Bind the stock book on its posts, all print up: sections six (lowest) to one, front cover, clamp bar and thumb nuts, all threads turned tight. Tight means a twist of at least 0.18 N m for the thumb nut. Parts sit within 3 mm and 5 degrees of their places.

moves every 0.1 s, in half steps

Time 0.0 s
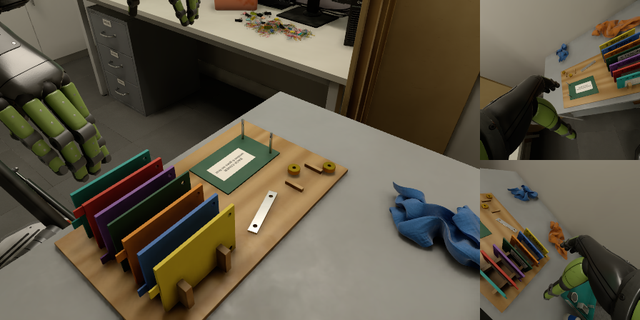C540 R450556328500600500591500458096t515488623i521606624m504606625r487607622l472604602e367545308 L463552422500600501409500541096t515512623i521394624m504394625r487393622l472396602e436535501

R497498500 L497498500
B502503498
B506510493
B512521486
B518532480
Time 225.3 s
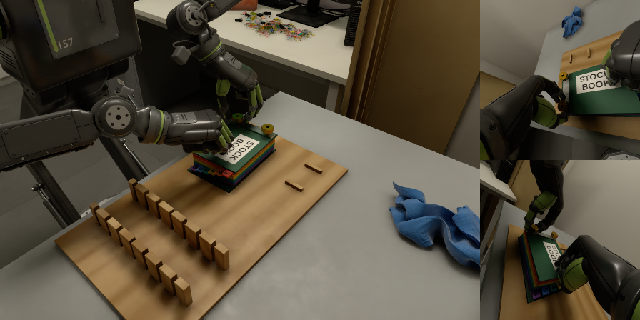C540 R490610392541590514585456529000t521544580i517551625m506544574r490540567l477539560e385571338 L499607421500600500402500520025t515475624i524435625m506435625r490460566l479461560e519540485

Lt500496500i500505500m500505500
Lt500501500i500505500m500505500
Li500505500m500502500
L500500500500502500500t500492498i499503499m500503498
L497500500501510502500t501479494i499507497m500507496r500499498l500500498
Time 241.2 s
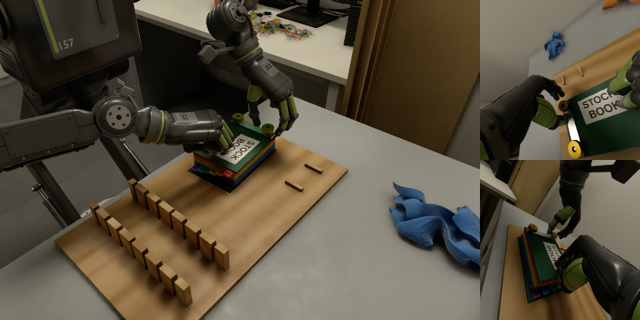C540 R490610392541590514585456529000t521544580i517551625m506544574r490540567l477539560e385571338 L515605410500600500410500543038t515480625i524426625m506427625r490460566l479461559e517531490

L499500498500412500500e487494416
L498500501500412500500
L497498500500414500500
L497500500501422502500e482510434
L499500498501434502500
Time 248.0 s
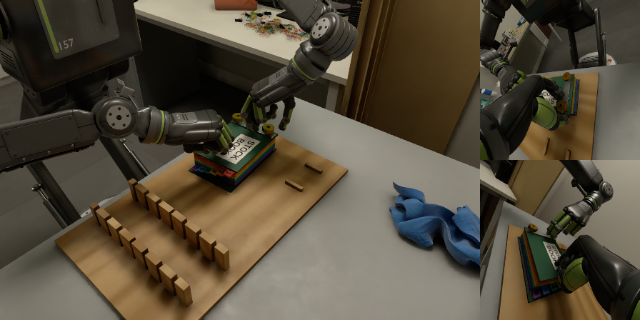C540 R490610392541590514585456529000t521544580i517551625m506544574r490540567l477539560e385571338 L515606411501600501600499501040t515480624i524426625m506425625r490459562l478460556e518549476

L498498501498412501500r500500502l500500502
L498496501500414500500r500500502
L500498500500414500500r500500502e506486577
L499498498499412498500r500500502l501500501
L499496498499412498500r500500502
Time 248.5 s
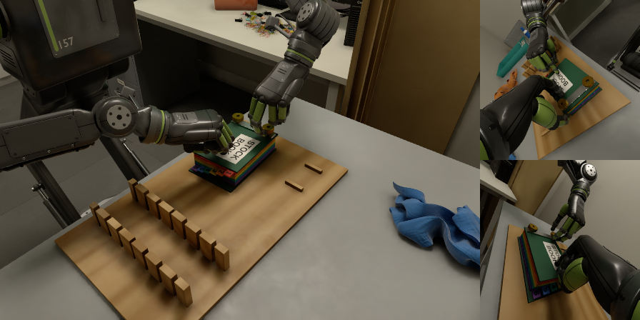C540 R490610392541590514585456529000t521544580i517550625m506544574r490540567l477539560e385571338 L516606411501600501568499574038t515480624i524426625m506426625r490460565l478460558e520546497

L497498500498414501500e494470553
L499498498498418501500l500501501e489446533
L497498497500426500500
L497494497500434500500
L496498498500438500500e495478504
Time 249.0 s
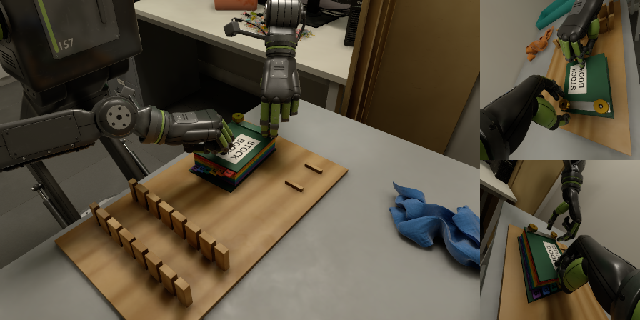C540 R490610392541590514585456529000t521544580i517550625m506544574r490540567l477539560e385571338 L516606410500600501503499600038t515480624i524426625m506426625r490460566l478461559e517533505

L497498500500438500500e501508502
Ri500499499 L499500498500436500500e507528502
L500498497499430498500e508530488
L500496497499422498500
L500498497500416500500
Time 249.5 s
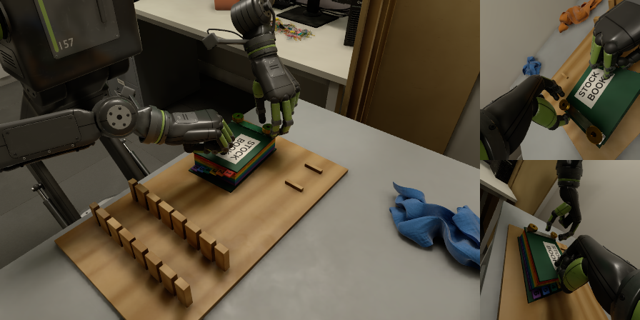C540 R490610392541590514585456529000t521544580i517550625m506544574r490540567l477539560e385571338 L516606410500600501444499583038t515480624i524426625m506426625r490460566l478461559e519537503

Ri500500499 L497498497500412500500
L497498497500410500500
L499498498500412500500e492492414
L499500498500412500500
L499500498502412499500e483486417
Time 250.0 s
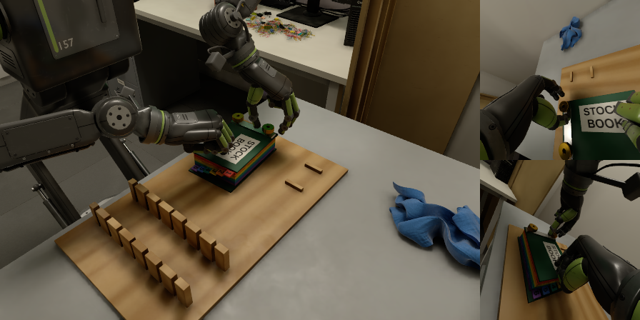C540 R490610392541590514585456529000t521544580i517551625m506544574r490540567l477539560e385571338 L516605410500600500401500516038t515480624i524426625m506426625r490460566l478461559e518537483

L497500500503416500500
L499498498500424500500
L497500500500436500500e486506454
L498500501501452502500e485490465
L500498500500470500500e487484476
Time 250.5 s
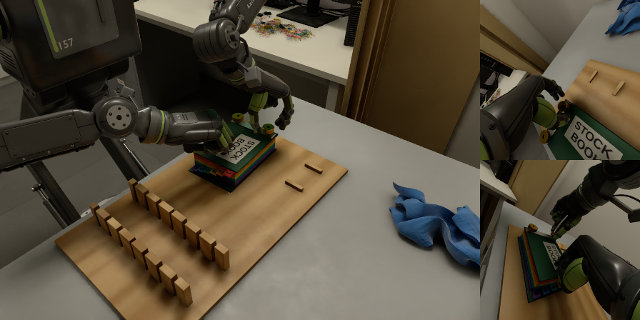C540 R490610392541590514585456529000t521544580i517551625m506544574r490540567l477539560e385571338 L516606410500600500411500454038t515480624i524426625m506426625r490460566l478461559e513536468

L500498500500486500500
hold
hold
L498500501t500496500i500504500m500503500
L498502504t500495500i500505500m500505500
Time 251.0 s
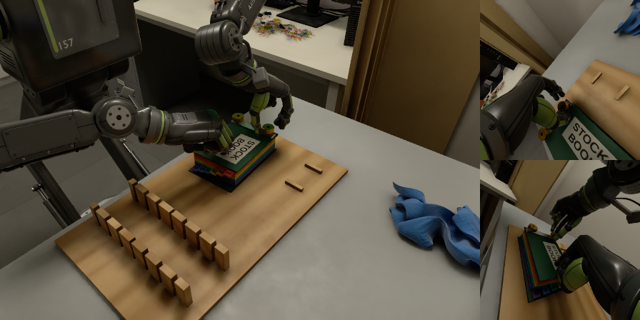C540 R490610392541590514585456529000t521544580i517551625m506544574r490540567l477539560e385571338 L516606410500600500414500449035t515478624i524428625m506428625r490460566l478461559e513535466

Lt500495500i500505500
Lt500495500i500505500m500505500
Lt500496500i500505500m500505500
Lt500501500i500505500m500505500
Li500505500m500505500
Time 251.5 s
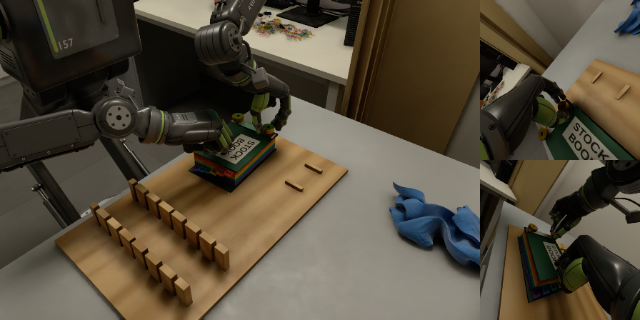C540 R490610392541590514585456529000t521544580i517551625m506544574r490540567l477539560e385571338 L516606410500600500414500449024t515475625i524436625m506436625r490460566l478461559e513536466

L500498500500502500500i500505500m500505500
L500498500500512500500i500505500m500505500
L498498501500524500500i500506500m500505500
L498498501500538500500i500504500m501500500
L497498500500552500500t501489498i499505498m500503498r500500499l501500499e509486535
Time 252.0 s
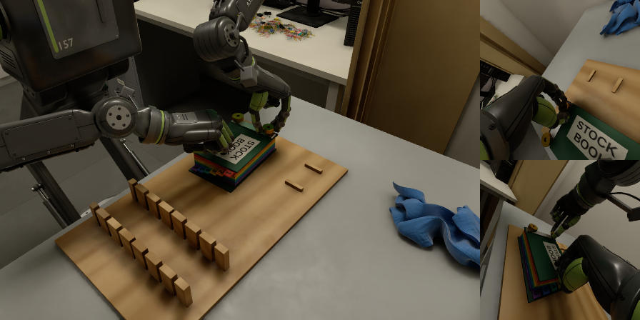C540 R490610392541590514585456529000t521544580i517551625m506544574r490540567l477539560e385571338 L516606410500600501405500468021t515476625i525441626m506440625r490460566l478461559e514535470

L497500500499564498500t502479495i498509496m500507496r500500497l501500497
L497498500499572498500t502473491i497513494m499511494
L498498501500576500500t502476492i497514494r500500497e513492563
L498498501500576500500t502475492i497516494m499512495r500500497l501500497
L498496501500576500500
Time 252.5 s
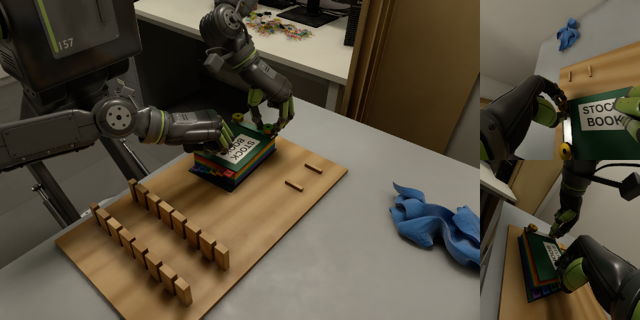C540 R490610392541590514585456529000t521544580i517551625m506544574r490540567l477539560e385571338 L516606410500600501406500535016t516472624i525440626m506442624r490460562l479461555e517532484

L500496503500576500500r500500497
L498498504500576500500t501476492r500500497l500500498e504504571
L498498504500576500500
L498498504500576500500
L500498503500574500500i495517494r500499498l500499499e497498542
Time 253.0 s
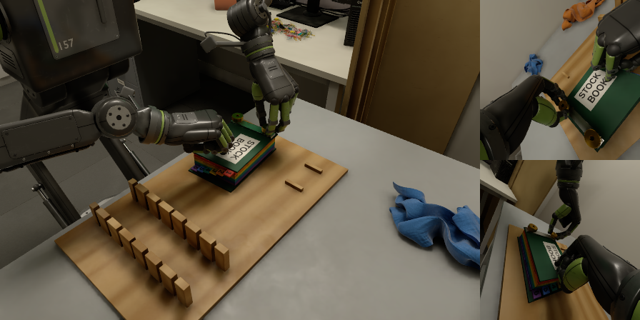C540 R490610392541590514585456529000t521544580i517551625m506544574r490540567l477539560e385571338 L515606410501600501452500588015t517471624i526440626m506442625r490460559l479461553e518534502

L500498503501570502500
L501498504501566502500
L501498504498562501500t499477492i496518493r500499499l500499499
L503498503498560501500e506542510
L503498503500562500500e510564505
